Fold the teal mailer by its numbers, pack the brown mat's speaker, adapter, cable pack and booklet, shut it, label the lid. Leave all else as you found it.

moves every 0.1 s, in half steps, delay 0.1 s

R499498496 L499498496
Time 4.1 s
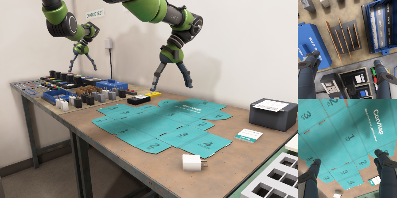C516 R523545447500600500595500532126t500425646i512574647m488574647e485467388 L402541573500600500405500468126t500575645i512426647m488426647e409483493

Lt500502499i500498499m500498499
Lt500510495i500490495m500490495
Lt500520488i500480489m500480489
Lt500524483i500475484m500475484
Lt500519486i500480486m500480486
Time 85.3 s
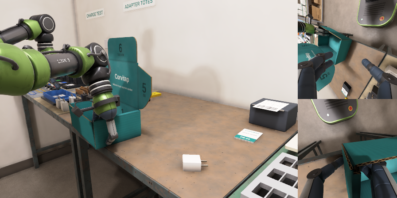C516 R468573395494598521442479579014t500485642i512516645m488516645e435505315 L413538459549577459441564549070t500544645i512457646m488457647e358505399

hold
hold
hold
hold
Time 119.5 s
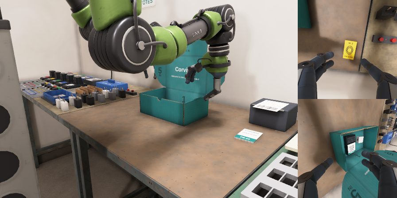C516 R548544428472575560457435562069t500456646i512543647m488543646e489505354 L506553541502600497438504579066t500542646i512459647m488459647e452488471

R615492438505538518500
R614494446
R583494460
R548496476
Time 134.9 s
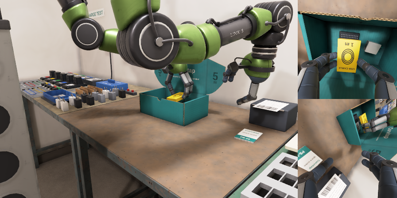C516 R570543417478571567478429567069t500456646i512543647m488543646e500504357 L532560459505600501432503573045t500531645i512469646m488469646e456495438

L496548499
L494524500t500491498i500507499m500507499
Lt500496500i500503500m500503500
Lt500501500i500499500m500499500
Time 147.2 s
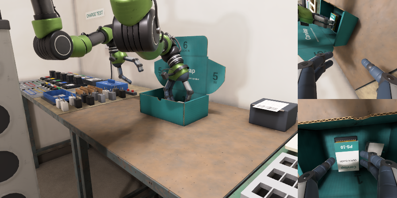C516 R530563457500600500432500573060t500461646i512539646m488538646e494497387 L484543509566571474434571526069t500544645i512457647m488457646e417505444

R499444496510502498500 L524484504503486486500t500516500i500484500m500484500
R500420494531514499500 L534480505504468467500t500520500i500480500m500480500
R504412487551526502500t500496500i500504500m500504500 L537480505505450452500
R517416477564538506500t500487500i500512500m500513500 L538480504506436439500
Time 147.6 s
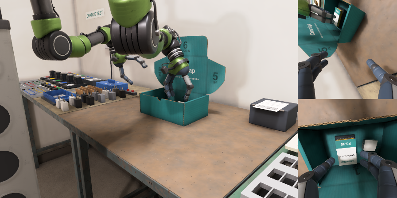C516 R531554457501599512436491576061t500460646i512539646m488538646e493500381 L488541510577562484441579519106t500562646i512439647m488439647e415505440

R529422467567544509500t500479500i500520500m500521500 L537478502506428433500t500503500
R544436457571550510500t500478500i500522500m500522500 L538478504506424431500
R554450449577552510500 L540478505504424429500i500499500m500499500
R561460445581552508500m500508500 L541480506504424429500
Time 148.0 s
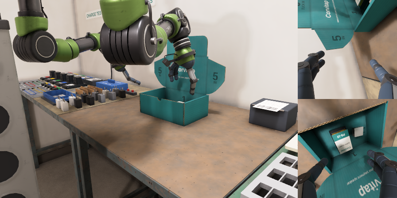C516 R536543453504588548457459580106t500438646i512561647m488561647e490504364 L495537512593531519468595504111t500565646i512437647m488437647e407505426

R564464442585552507500 L541480503504428432500
R564466442585554507500 L538478504503444448500
R563466444585554507500 L535476504504464465500
R564468448585554507500 L527482504
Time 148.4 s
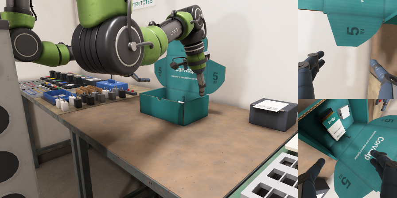C516 R548537444522555581482421559111t500435646i512564647m488564647e480505345 L502533514587501550498600500112t500565646i512436647m488436647e400504420

R567470451586554505500
R571476458586556505500
R576482465584554506500
R582490473574548504500
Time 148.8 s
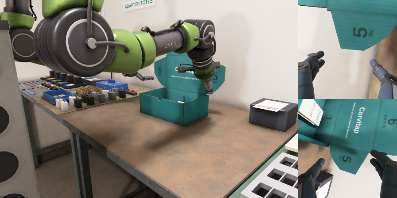C516 R558533439542522588496403526111t500435646i512564647m488564647e469503337 L504532514586499551501600500112t500565646i512436647m488436647e400504421

R586498483558538503500 L499498499
R590502490538526501500
R588502496
R564500497508506500500
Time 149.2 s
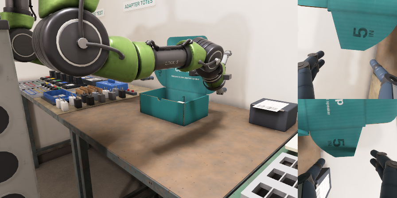C516 R574532437557500582500400500111t500435646i512564647m488564647e471504341 L504532514586499551501600500112t500565646i512436647m488436647e400504421

R535500498
hold
hold
hold
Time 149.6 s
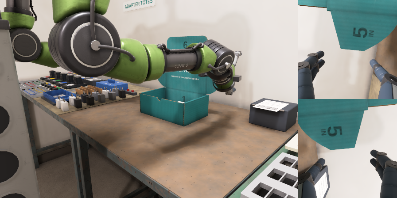C516 R577532436557499582500400499111t500435646i512564647m488564647e473505343 L504532514586499551501600500112t500565646i512436647m488436647e400504421

R500498500
R500498500
R500488500e500490500 L500488500e500490500
R499472499e500474500 L499472499e500474500
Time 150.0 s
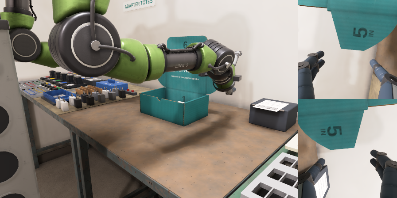C516 R577532437557500582500400500111t500435646i512564647m488564647e473505343 L504532514586499551500600500112t500565646i512436647m488436647e400504421

R499452499e500458500 L499452499e500458500
R497436497e499448499 L497438497e499448499
R497432497e500444500 L497432497e499444499
R499436499e500442500 L499434499e500442500
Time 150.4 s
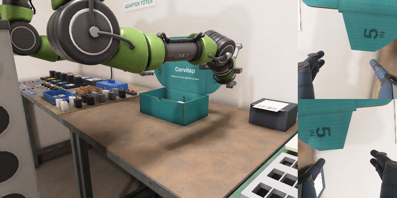C516 R577524437557500582500400500111t500435646i512564647m488564647e473498343 L504524514586499551500600500112t500565646i512436647m488436647e400497420

R499448499e501442501 L499446499e501442501
R499466499e501454501 L500464500e501454501
R499482499
L499494499
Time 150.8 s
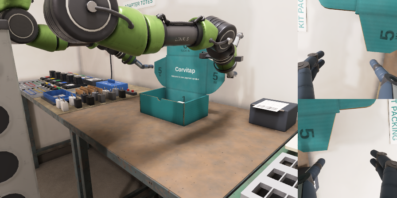C516 R577517437557500582500400500111t500435646i512564647m488564647e473490343 L504517514586499551501600500112t500565646i512436647m488436647e400489421

hold
hold
R481496517 L514498483
R461496532499502501500 L528498468499500501500
R445496525493502507500 L522496452492500509500
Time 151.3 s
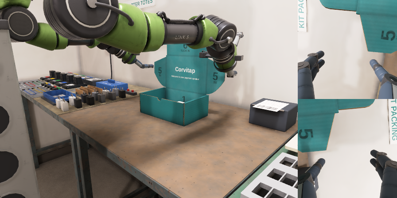C516 R575517439557500582500400500111t500435646i512564647m488564647e473490343 L506517513586500551500600500112t500565646i512436647m488436647e400489421

R439494505486500514500 L503494445486502514500
R435494493483492520500 L489494439481508520500
R429494493482482524500 L489494431478520520500
R428496506485466527500 L501496426473534516500
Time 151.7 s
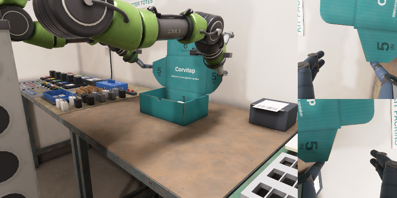C516 R566517439555511583508401508111t500435646i512564647m488564647e470489339 L505517504587512548490599493112t500565646i512436647m488436647e396488419

R434498517489452531500 L514498430469548512500
R455500526491448544500 L525498451458552512500
R477498530491450555500t500499500 L529498475446550512500
R494498533490454562500 L532498492437546514500
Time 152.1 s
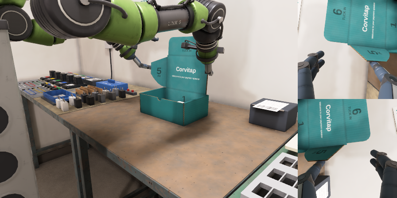C516 R557517442530526592525405519112t500435646i512564647m488564647e475490344 L508518495594526523479595477112t500565646i512436647m488436647e402489423

R499500533488454564500 L532500498435546515500
R494504538485450550500 L538504492451550519500
R484508540485444530500 L539508482472556517500
R472506529494444503500 L526506470499556504500
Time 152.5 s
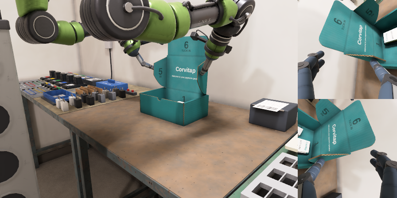C516 R556519448501536593543416532113t500434646i512564647m488564647e492490356 L513519494593537494464584459112t500565645i512436647m488436647e415490439

R465504511508450480500 L508502463520552488500
R457502495521454464500t500501499 L492500459532546475500
R454504484529458456500 L481502457540542467500
R447512471533458451500i500498501 L468510453545542462500i500501500
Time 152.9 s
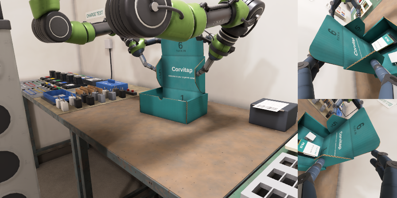C516 R551519450479534592526411538113t500435645i512565646m488564647e494490357 L515520489590534472459588477114t500567645i512435646m488436647e417490441

R443524461537458447500 L458522448549542458500t500497501
R441534454540456444500 L450534449551542455500
R445538450540458447500t500500501 L447538451550540457500t500497501i500501500
R468530450529470461500 L449530473538530467500t500497500
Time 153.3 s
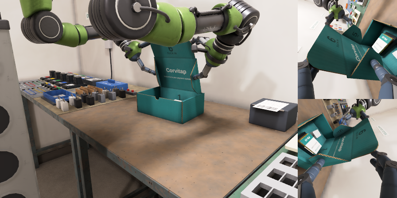C516 R543522444466523591493403522113t500435645i512565647m488564647e486490352 L509523481588523458478597508113t500566646i512435646m488436647e411490433

R493518455517482477500t500506501i500499500m500496500 L455520498525518480500t500498500
R515494464i500499500m500495500 L476522522525516494500i500502501
R522472468t500509500m500492500 L496528533537518502500
R495454453490498507500t500502500i500496501m500499500 L513538535552522506500i500503501
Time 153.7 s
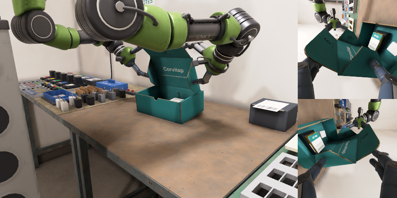C516 R541524438459519589479403511107t500440646i512567646m488560647e484490351 L503526480585521451490596526112t500564646i512433646m488436647e410490432

R456450436481496517500t500511501i500488502m500491501 L520546531561524506500t500501500i500507502
R414462437472494526500t500521500i500479502m500484501 L525552526564526506500i500510503
R387480453468494530500t500507500i500494500m500493500 L530554523564524509500i500513503
R375500477467492532500t500508499i500492499m500490499 L539556523562520510500t500501500i500514504
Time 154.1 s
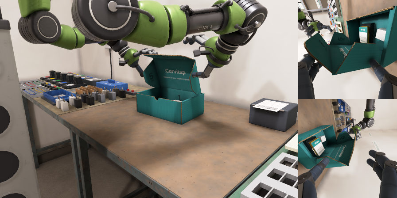C516 R532518429455525585489403522076t500456646i512551648m488547648e478490348 L506534486576541450494582557116t500564646i512428644m488434646e413490435

R375514497467492532500t500504499i500492498m500490499 L549558525557516513500i500516504
R381522514467492532500t500511499i500491499m500489499 L557560522550514515500i500514504m500506502
R386528523467492532500t500512500i500489500m500488500 L561560517543516513500m500512504
R387528530465492533500t500511500i500488500m500488500 L560548507528522508500m500512503
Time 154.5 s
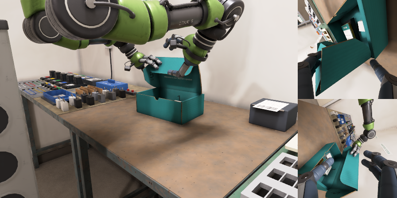C516 R515520429448531580502407537063t500462645i512545646m488539646e473490343 L512542489570556456495565576114t500565645i512439648m488429645e416490439

R388528536465492533500i500488500m500488500 L551542493513530501500i500505501m500511503
R391526547465492533500t500510500i500488500m500488500 L543542475500536497500i500505501m500511502
R398524560464492532500t500508500i500488500m500492500 L543546461491540495500m500509502
R412514582464492532500t500512500i500488500m500488500 L546548447489544492500m500508502
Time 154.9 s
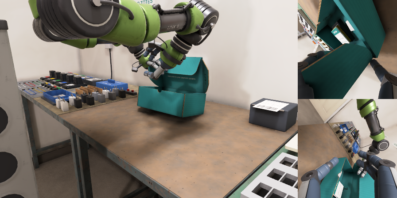C516 R496524434439535571516417554039t500473645i512532647m488525647e477490342 L518544489562561450506559581114t500567645i512436646m488436646e423489445

R427504593467492532500t500512500i500488500m500488500 L544548440486542492500t500494502
R451498577475494523500t500511500i500488500m500489500 L529546447487534493500t500491503i500511504m500505502
R517502491503500497500t500505500i500488500m500495500 L507504504500500500500t500489504m500503501
R539504465t500503500i500495500m500496500 Lt500487504i500513505m500500501
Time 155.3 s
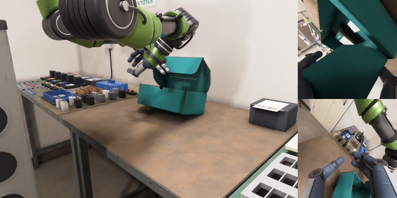C516 R485525446432537563524430567011t500486645i512516647m488513647e483490349 L521544486552560440521559578118t500572643i512433645m488442648e427488448

Ri500495500m500498500 Lt500486504m500499500
R519498483507502496500t500511496i500493497m500491497 Lt500488502i500512504m500498499
R504500496t500521490i500485493m500484493 Lt500489502m500498499
Rt500526485i500480490m500479490 Lm500498499
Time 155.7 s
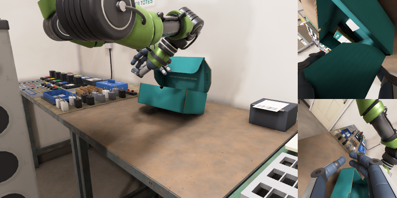C516 R490526440434536566522425562000t500492644i512510646m488508646e480490345 L522543487554562444517558580109t500565645i512439648m488440648e426489447

Rt500518489m500485492 L498510493i500506502m500497499
Rt500514491i500487494 L498508493496500499500
Rt500512492m500488493 L498506493i500505502
Ri500489495 L500504494
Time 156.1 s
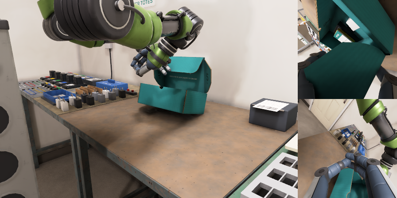C516 R490526441435536567522425562000t500500640i512504643m488503643e480490345 L522543487555562443517558580109t500565646i512439648m488437647e426489447

Rm500489494 L500504494i500504501
Rt500511492i500490495 L497502494
Rm500490494 L497502494i500503500
L497500494i500502500
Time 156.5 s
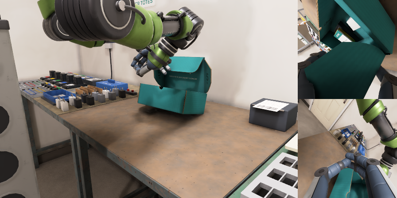C516 R490526441435536566522425562000t500500639i512504643m488502643e480490345 L522543487555562443517558580109t500564646i512440648m488435646e425489447

Rt500510492 L499500496t500493501i500501500
Rt500485506i500510505m500511505 L499500496t500494501i500501500m500502501
Lt500495501i500501500m500503501
Ri500510504m500511504 Lt500497501i500501500
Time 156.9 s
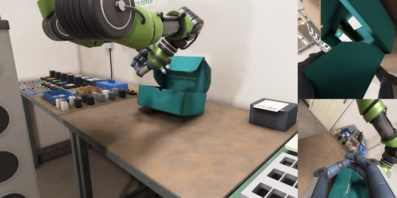C516 R490526441435536566522425562000t500492643i512509646m488508646e480490345 L522542487555561443517559579108t500561646i512438647m488434646e425489447

Rt500494502i500505501m500505501 Li500501501
Ri500501500 Lt500498501i500500501m500505502
Rt500500501 L496502490501500496500t500499501
Rt500501501i500499500m500499500 L490502485505500491500t500499500m500506501
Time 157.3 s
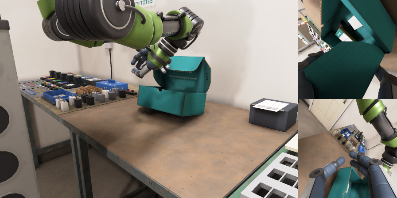C516 R490526441435536566522425562010t500486645i512513647m488513647e480490345 L522542487555561443517558579110t500562646i512436647m488434647e425489446

L484504479510500487500t500499500m500506501
R506500494501500499500t500495500i500505500m500505500 L481504476514500486500t500500499i500501501m500503501
R535500470507504493500t500486500i500514500m500514500 L480504475517500483500t500497501i500503501
R570500445514506486500t500479500i500522500m500522500 L480506475517500483500t500495501i500505501m500504501
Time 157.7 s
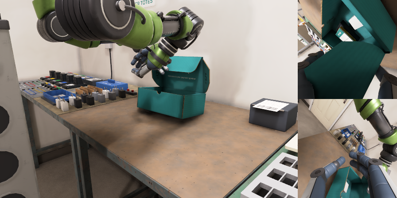C516 R490526441435536567522424562013t500484646i512514647m488514647e479490344 L519542485558561446520553582110t500563646i512436647m488435647e419490441

R598500422518506478500t500475500i500526500m500526500 L483506478512500484500t500496501i500504501m500504501
R612502413521504476500t500481500 L487504482510500487500t500499500i500502500m500503501
R619502411519502474500i500512499 L488496483t500501500i500499500m500501500
R624504414519500474500 L487486488t500502500i500498500m500499500
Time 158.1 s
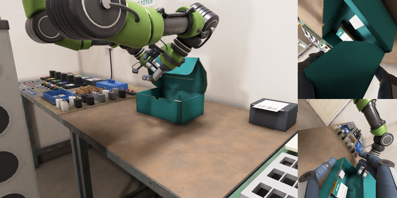C516 R505526430440536572515417554064t500459646i512540647m488540647e475490343 L517543482562561451524545586107t500561646i512438647m488435647e414490436

R630506425519500474500 L476472502t500503500i500496500m500497500
R636508437519500474500 L465460519501498499500t500504500i500495500m500496500
R641510455518496476500 L453450535t500504500i500495500m500497500
R644514469518494476500 L441444544t500510500i500491499m500493499
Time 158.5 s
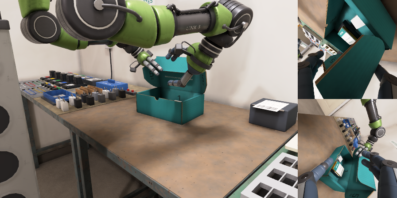C516 R525527419445535576504411545069t500456646i512543646m488542647e480490349 L513539482563560451525544586117t500565646i512433647m488429646e412490434

R647516486518494476500 L436444549t500510499i500493499m500493499
R650516500518496476500 L432448554m500493499
R650518509518498476500 L429458556
R640516513518500476500 L426468559m500502501
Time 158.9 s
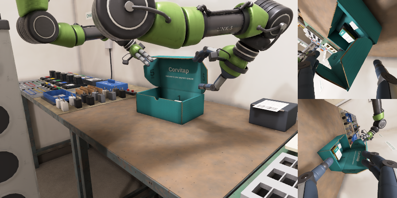C516 R551530417447534578490407534069t500456646i512543646m488542647e496490354 L502530491564560452524543587126t500576645i512425646m488420645e411490433

R602512509512500481500 L423478562m500504502
L426484562
L444490546m500503501
hold
